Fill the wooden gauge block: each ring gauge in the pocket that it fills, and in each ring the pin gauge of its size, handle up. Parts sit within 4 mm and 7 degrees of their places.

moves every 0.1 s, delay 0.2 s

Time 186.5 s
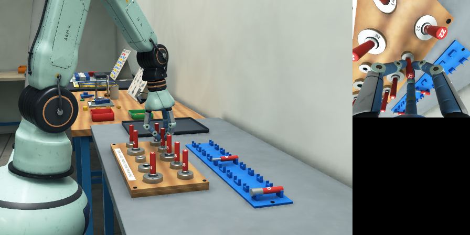C512 R491582561513599503595486527010t500481645i509504645m491504645e439457517

Rt500504498i496498498m504497498
R500501500t500501499i499499499m501499499
R500500500t500499500i501501500m499501500
R500499500t500497500i503501500m497502500
R500494500t500496500i504502500m496502500
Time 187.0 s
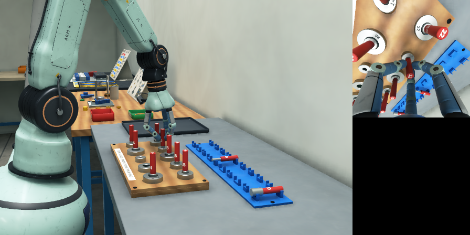C512 R491582561513599503595486527011t500481645i509505645m491505645e439457517

R500488500
R500479500t500499501i508505501m493504501
R501473500t500501501i508505501m493505501
R503469502500500502500t500500501i506504501m494504501
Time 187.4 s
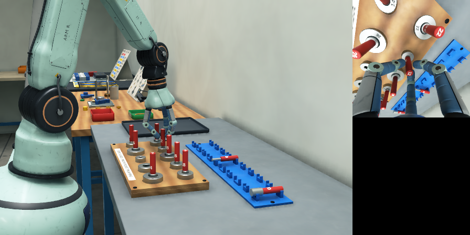C512 R491579561513599503595486527019t500477645i512506645m487507645e437457516

R506472504499500505500t500500501
R515488510497500510500i502501501m498501501
R523505517495500515500
R527514520495500518500
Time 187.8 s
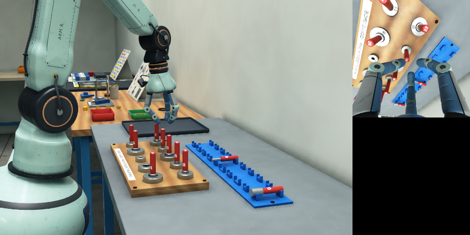C512 R492567562510599503596489527030t500477646i520511646m480511646e433455512

R527516520495500518500i500501500
R526515518495500518500t500499500
R526515518495500517500
R527515519496500517500
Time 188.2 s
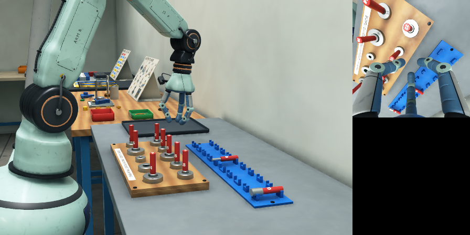C512 R502571570485599495595516527031t500477646i521511647m479512647e452463527

R526515519496500517500
R526515519495500517500
R525516518495500517500
R522515516496500515500
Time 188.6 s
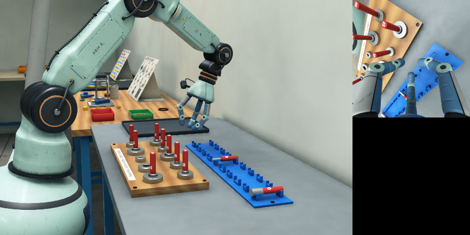C512 R513577578460591488587542525032t500476646i520512647m479512647e473481541

R519512514496501513500
R513508510497501509500
R507506506499500506500
hold
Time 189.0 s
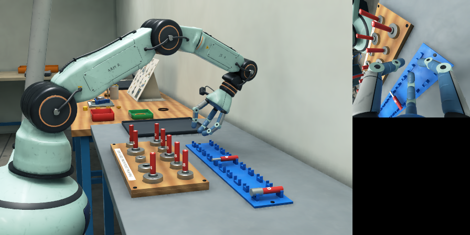C512 R522582585440578483575563521032t500476646i520512647m479512647e489507551

hold
hold
R501500500
hold
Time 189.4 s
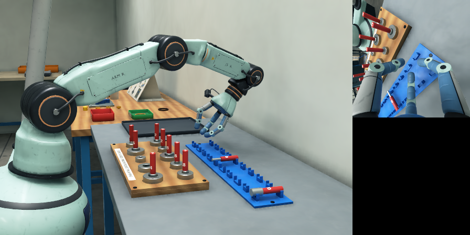C512 R523584586436574482571567521032t500476646i520512647m479512647e492516553

hold
hold
B500497500
B500492500
R500500499 B501487500
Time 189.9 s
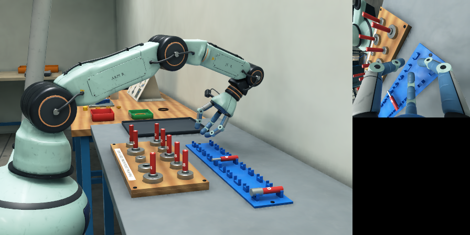C512 R524584586436574482571567521032t500476646i520512647m479512647e492516553

B502481500
B502476501
B502472501
B502469500
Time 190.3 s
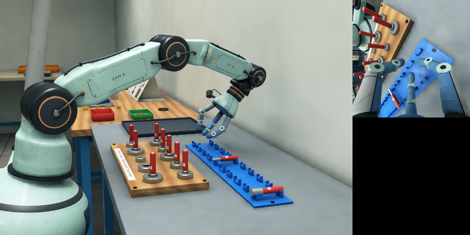C512 R525584581436574482572567521032t500476646i520512647m479512647e494516548

B502467500
B502465500
B502464501
B502465501
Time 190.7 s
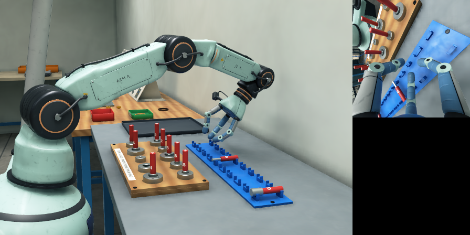C512 R530584569436574482571567521032t500476646i520512647m479512647e498516535

B502466501
B502468500
B502471500
B502475500
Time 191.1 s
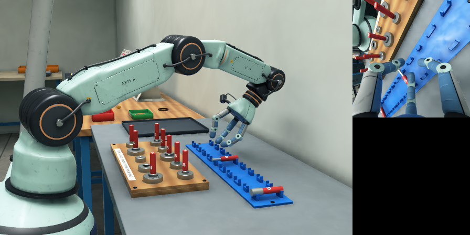C512 R535584554436574482571567521032t500476646i520512647m479512647e504516521

B502479500
B501484500
B501489500
hold
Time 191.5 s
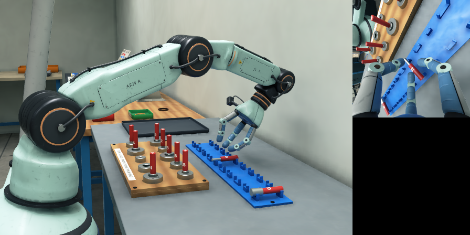C512 R539584543436574482571567521032t500476646i520512647m479512647e508516510

hold
hold
hold
hold
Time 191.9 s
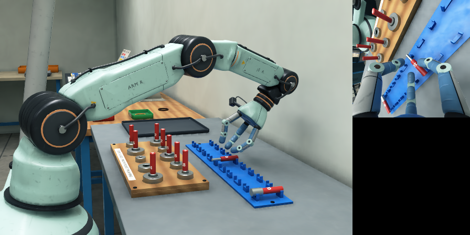C512 R540584541436574482571567521032t500476646i520512647m479512647e509516508

hold
hold
hold
hold
hold
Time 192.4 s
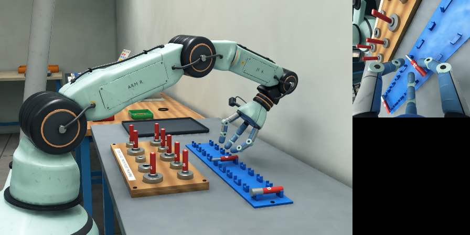C512 R540584541436574482571567521032t500476646i520512647m479512647e509516508

R501504499t500502499i498498499m503499499
R502508497t500505498i493496497m507496497
R502512496500501500500t500501500i498499500m502499500
R502515496t500503499i496498498m504498498
R501514498t500497501i503501501m498502501
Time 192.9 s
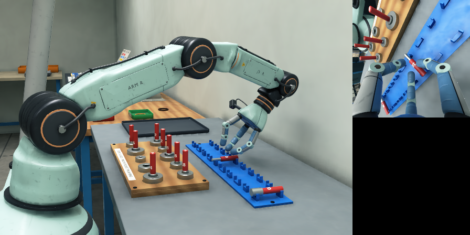C512 R540586540436574482571567521024t500479645i517510645m483510645e509516507

R500513500t500501500i498499500m502499500
R500511500t500504499i495497498m506497498
R500508500t500507497i492495496m508495496
R500504500t500498501i504502502m496502502
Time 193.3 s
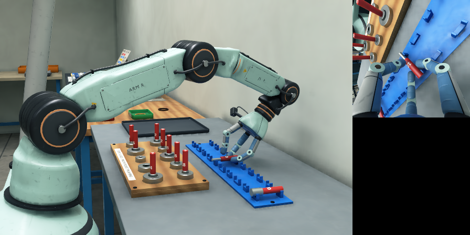C512 R541592540435574482572567520024t500478646i516509645m484510645e510519507

Ri507504503m493504503
Rt500497502i507505503m493505503
Rt500498502i507505503m496503501
Ri508505503m496502501
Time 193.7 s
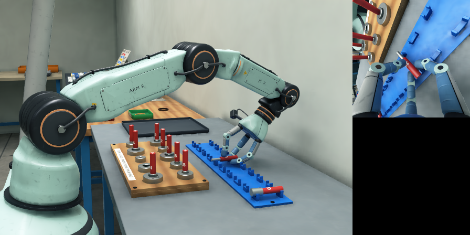C512 R541593539436574482572567520023t500478646i515509645m484510646e510520507

Ri508504503m495502501
Ri509503502
Rt500502499i500498501m501498501
Ri498496500m502497500
Rt500502499i497496500m503497500
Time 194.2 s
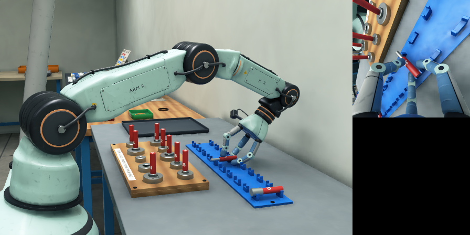C512 R541593539436575483572567520027t500476648i516512647m483511646e510520507

Ri496496500m504497500
Ri496497500m504498500
Rt500501500i495497500m504498500
Rt500502499i498499499m502499499
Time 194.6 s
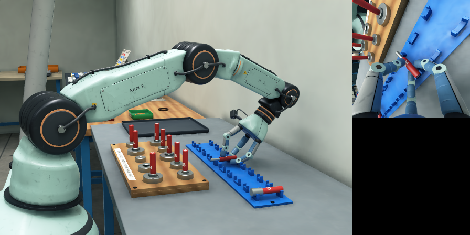C512 R541594539436574482572567520021t500477647i514508647m486508646e510520507

Rt500506498i494497497m505497497
Rt500509497i491496495m508495495
Rt500509497i490495494m509494495
Rt500510496i489494493m510494494
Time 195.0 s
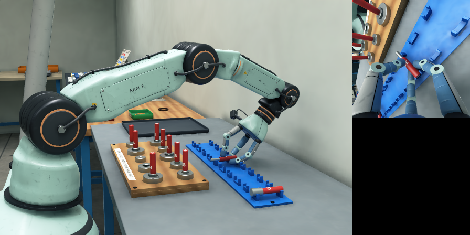C512 R541594539435574482572567520018t500478647i512506647m487507647e510520507

R500500500m511494494
R500496500i490494494
R500490501
R500483501
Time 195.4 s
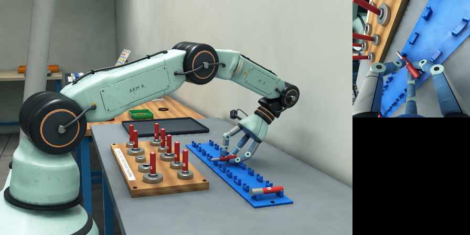C512 R540593539435574482571567520016t500479646i511506646m488507646e510520507

R500478500t500504499i489495494m511495494
R497473499500500499500i488496494
R492468499500500497500i490497495
R483462499501500494500t500504498
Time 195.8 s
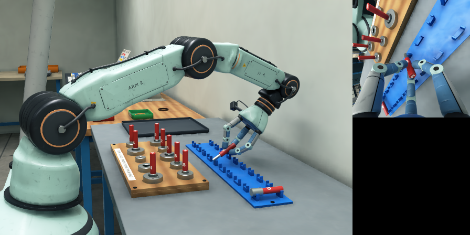C512 R540585540436575482572567520011t500483645i510504645m489506645e509516507

R475459498502500492500t500505498
R467460497503500489500m507497497
R461465497504500487500i492496496
R456471497504500485500
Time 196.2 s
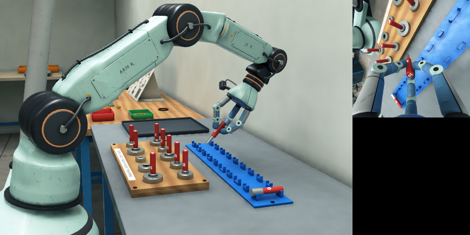C512 R532569539444581484578558522010t500482646i508505645m491505645e500497503

R453479496505500483500
R451488496505500483500
R450495496505500483500
R450503496505500483500
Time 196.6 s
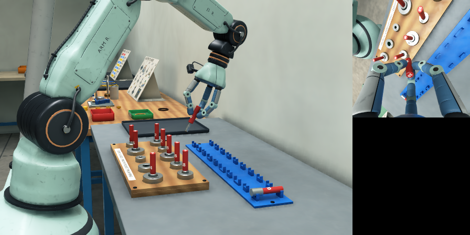C512 R513558538465593491590536525010t500482646i508505645m491506645e477471491

R451509496505500483500t500506497i495495496m506495496
R452515497504500484500
R454520497504500485500
R462523498504500487500
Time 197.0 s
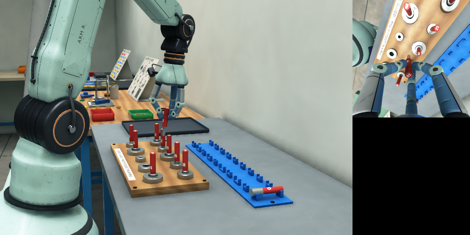C512 R492561536491600497596509526009t500481646i507505644m492506645e456458476

R471521498504500490500t500507497i496496498m505495497
R481516499503500494500
R488511499501500497500
R494505500
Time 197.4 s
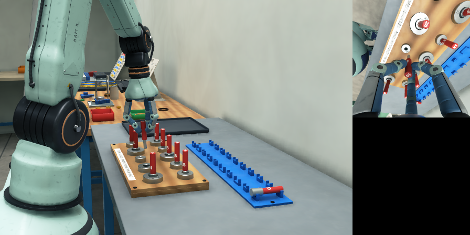C512 R477570535510599503596490527009t500481646i507505645m492506644e449456467

hold
R500500500
Ri497495497m504494497
hold
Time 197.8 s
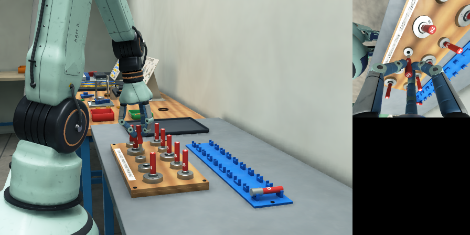C512 R475572535512599503596488526009t500481646i507505645m492506645e449456468

hold
hold
hold
R500502501500500501500
R501504502500500503500t500508496
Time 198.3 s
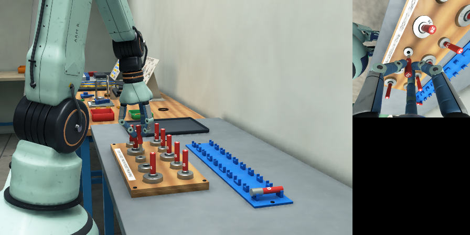C512 R475572535511599503596488526009t500481646i507504644m491505645e449456468

R502506502500500505500
R502507503500500506500
R501508502500500504500
R500508500t500509496i498495498m504494497
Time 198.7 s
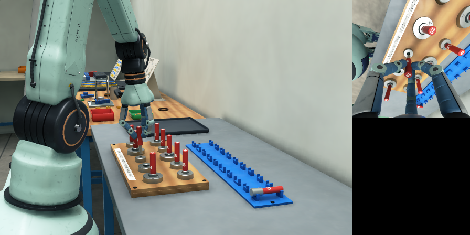C512 R475574535507600503596492526009t500481646i507504644m491505645e450456470

R499509499
R500510500
R500511500
R500509500
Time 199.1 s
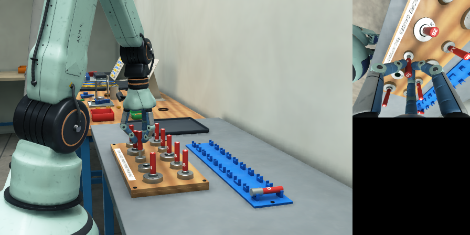C512 R475578536504600503596496526009t500481645i507504644m492505645e452457473

R500505500
hold
hold
hold
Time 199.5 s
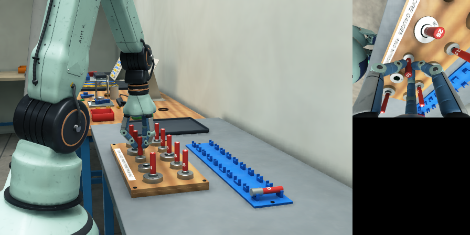C512 R475582536504600503596496526009t500481645i507504644m492505645e453457476

R500501500t500504498i499498499m502497498
Rt500501500i499500500m501500500
Rt500498500i502501500m498501500
R500499500t500496500i504502500m496502500
R500494500t500493500i511506501m490505501
R500487500i511506501m490505501
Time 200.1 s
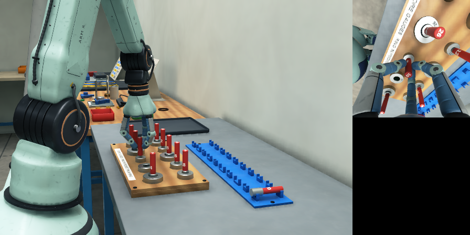C512 R475582536504600503596496526012t500479646i508505645m491506645e453457476

R500478500t500499501i508505502m492504502
R502472499499500501500t500502501i504503501m496502501
R510474492499500503500i502501501
R521481485498500505500
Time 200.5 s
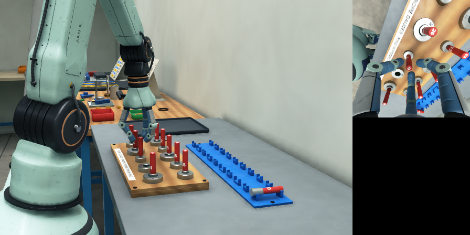C512 R475574536504600503596496526031t500474646i519511646m481511646e451456472

R533493477497500508500
R542504471496500511500
R545508469496500512500
R546507468496499511500
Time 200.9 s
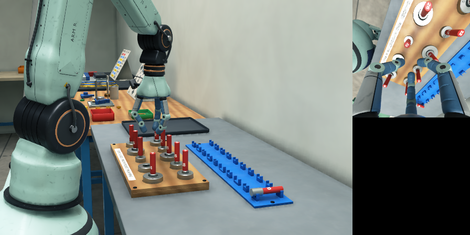C512 R486568528494600500596506526031t500476647i520511647m480512646e450456468

R546506468496499511500
R546506468495500511500
R547506467495500511500
R547505467495500511500
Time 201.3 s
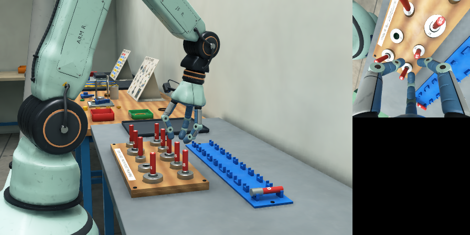C512 R506571514476597496593525526031t500476647i520511647m480512646e461459475

R547506467495500511500
R546509468496499511500
R546512468496499511500
R545514469495500511500
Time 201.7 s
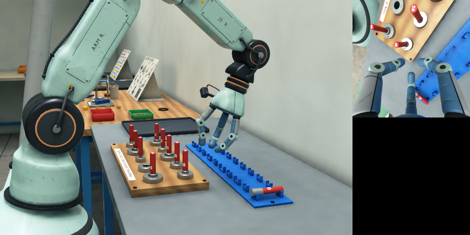C512 R526573500459591490587542525031t500476647i520511647m480512646e480468479

R544517470495500511500
R543519471496499510500
R538520474496499509500
R531519478496500507500
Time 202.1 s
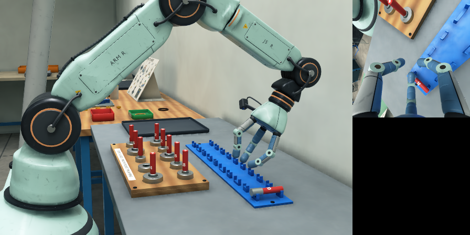C512 R545578486444582486579558522031t500476647i520511647m480512646e501485479

R521515485497500505500
R514510490498500503500
R507506496
hold
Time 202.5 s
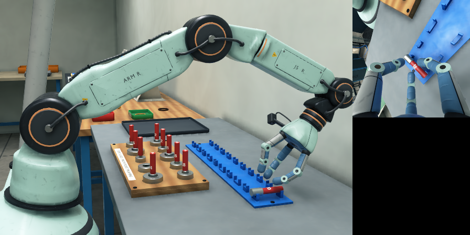C512 R557585478436575483572566520031t500476647i520511647m480512646e515505477

R500501500500499500500
R500500500
hold
hold
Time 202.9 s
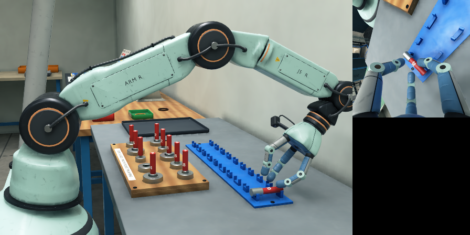C512 R558586477436575482572567521031t500476647i520511647m480512646e517508477

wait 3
R500505499t500503499i497498499m502499499
R500511498500501500500t500506498i493496497m507496497
R500513498t500502499i498499499m502499499
R500513499t500504499i495498498m504497499
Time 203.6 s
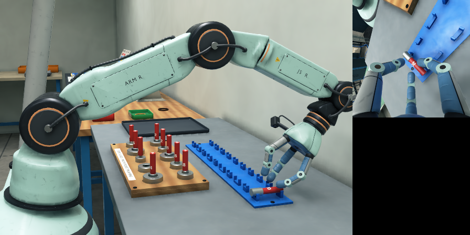C512 R558587477436575482572566521030t500476647i520511647m480512646e517508477

R500513500t500498501i503502502m497502502
R500511500
hold
R500502501i504502501
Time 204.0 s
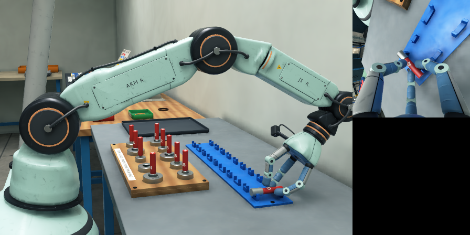C512 R558592477436575483572567520021t500481645i515509645m484509645e519511476

hold
Rt500500501i505502501
Rt500499500i499498501m504498500
Ri498498501
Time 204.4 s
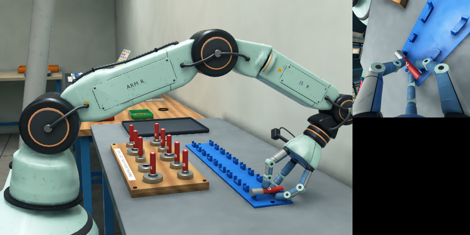C512 R558594477436575483572567520027t500478646i516511646m481511646e519512476

Ri497497500m504497500
Ri496497500m504497500
Rt500499500i496497500m504497500
Ri496497500m504498500
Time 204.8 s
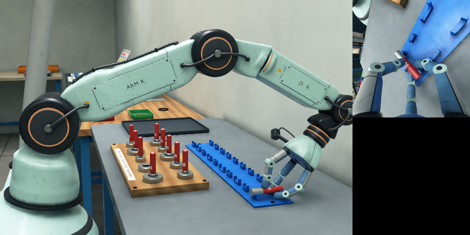C512 R558594477436575483572567520022t500477646i514509647m485509647e519512477

Ri498499500m501500500
Rt500504499i496498497m504498497
Rt500507498i492496495m508495495
Rt500508497i491495494m510494494
Rt500508497i491495495
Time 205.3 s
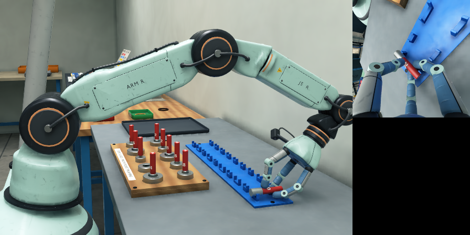C512 R558594477436575483572567520019t500476646i511506647m487507647e519512477

R500499500
R500495500500500500500
R500489500
R500482500
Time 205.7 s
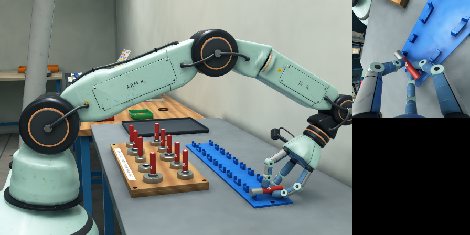C512 R558593477436574483572567520016t500478646i510506646m488506646e519512477

R500476500i491496495m510495495
R498472501t500503499m509496495
R493468503500500499500m507497497
R482463508501500496500t500504499i494497497
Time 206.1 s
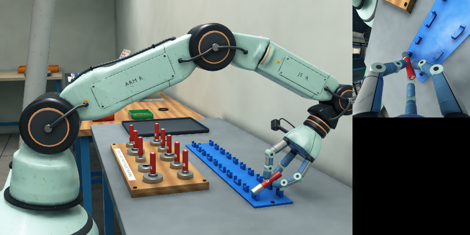C512 R558586477436575483572567520010t500481645i509504645m490505645e517508476

R472460514502500493500t500505498
R465462518502500492500i496497498m504496497
R461465519502500491500
R457472521503500490500
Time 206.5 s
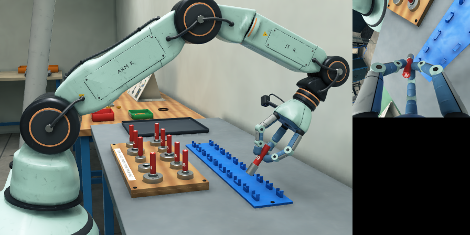C512 R551571480441579484576562521009t500480645i507504644m492505644e507492477

R454477523504500490500
R452484524504500489500
R451490525503500488500i497497498m504495498
R449496525503500488500
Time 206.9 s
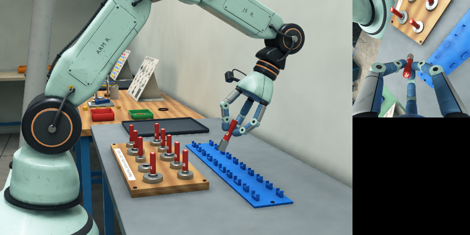C512 R532558489453587487584549523009t500480645i507504644m492505644e484470476

R449502525504500489500
R451507525504500489500
R452512524504500489500
R453518524504500489500
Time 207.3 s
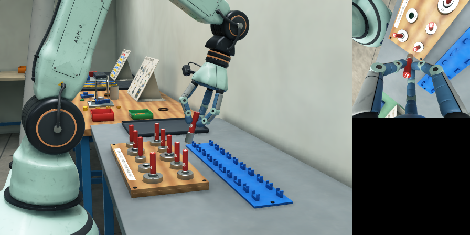C512 R511557500470595491591531525009t500480645i507504644m492505645e460458471

R455522523504500490500
R462523519504500491500t500506497m503495497
R470522516503500493500
R479517512502500496500
